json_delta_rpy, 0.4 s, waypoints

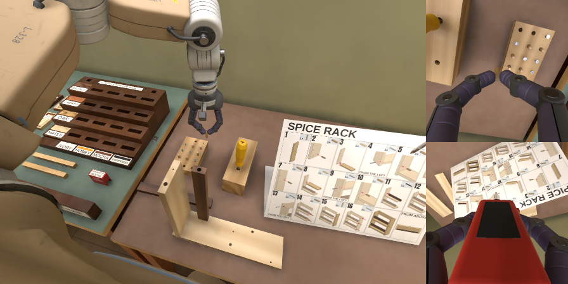R 448 -147 444, 25 0 -97, 10 99 3, 34, tips 0 -26 145, 0 25 146. L 453 285 181, 1 0 -100, -50 87 0, 3, tips 0 11 146, 0 -9 146. Base. Camera 88 42 618, 57 35 -74, 52 -86 0

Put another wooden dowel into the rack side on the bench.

{"right": {"position": {"x": -0.2, "y": 0.4, "z": 1.1}, "grip": 0.16, "thumb": {"thumb_x": 0.0, "thumb_y": 39.5, "thumb_z": -20.1}, "index": {"index_x": 0.0, "index_y": -51.8, "index_z": -34.9}}, "left": {"position": {"x": -49.9, "y": -80.7, "z": 61.3}, "rotation": {"roll": 0.1, "pitch": 0.9, "yaw": -0.1}, "grip": 0.00, "thumb": {"thumb_x": 0.0, "thumb_y": -5.9, "thumb_z": -3.0}, "index": {"index_x": 0.0, "index_y": 10.0, "index_z": -3.9}}, "base": {"forward": -0.4, "left": 1.0, "turn_left": 0.0}}
